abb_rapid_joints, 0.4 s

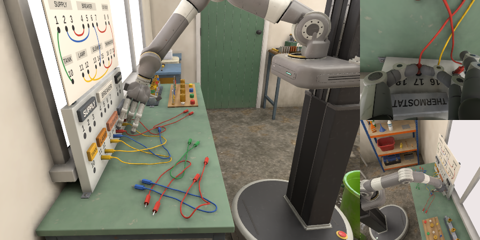R joints 22 59 23 85 -36 20 -81, 794 -51 54, 42 8 -90, -3 100 8, 4, tips 0 -16 159, 30 95 176, 0 11 161, -30 94 177. Torso joints 818. Camera 623 925 479, -5 -91 -41, -100 7 -4
MoveAbsJ [22.2,59.1,22.7,84.6,-36.1,19.5,-81.3], vmax, fine, tool0;
g_MoveTo 4.0;
Set_thumb [0.0,-16.4,159.4];
Set_index [30.3,94.8,176.2];
Set_middle [0.0,10.9,161.0];
Set_ring [-30.3,93.8,176.6];
Set_torso [818.3];

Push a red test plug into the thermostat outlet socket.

MoveAbsJ [22.5,58.5,22.5,86.3,-36.2,17.1,-80.8], vmax, fine, tool0;
g_MoveTo 8.4;
Set_thumb [0.0,-19.5,159.5];
Set_index [30.3,94.6,176.3];
Set_middle [0.0,13.9,161.1];
Set_ring [-30.3,94.0,176.6];
